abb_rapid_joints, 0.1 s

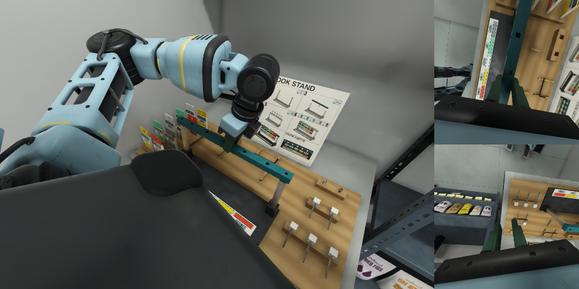R joints 126 30 -82 113 -79 93 -126, 414 -75 1144, 15 9 -98, -52 85 0, 22. L joints 135 60 -108 123 98 -101 -18, 386 325 1067, -5 26 -97, 98 20 0, 21. Torso joints 464. Base. Head 51 41. Camera 129 65 1389, 47 58 -66, 78 -63 0
T_ROB_R: MoveAbsJ [125.8,30.0,-82.3,113.4,-78.5,92.8,-126.4], vmax, fine, tool0;
T_ROB_R: g_MoveTo 22.3;
T_ROB_L: MoveAbsJ [135.2,59.7,-108.4,122.8,98.2,-101.0,-18.4], vmax, fine, tool0;
T_ROB_L: g_MoveTo 21.4;
Set_torso [463.7];
Set_base [0.0,0.0,0.0];
Set_head [51.3,41.5];

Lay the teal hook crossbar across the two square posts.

T_ROB_R: MoveAbsJ [125.8,30.1,-82.3,113.5,-78.5,92.8,-126.4], vmax, fine, tool0;
T_ROB_L: MoveAbsJ [134.4,59.4,-108.7,122.7,97.8,-100.7,-18.3], vmax, fine, tool0;
T_ROB_L: g_MoveTo 0.0;
Set_base [-0.2,0.0,0.0];
Set_head [51.2,41.5];
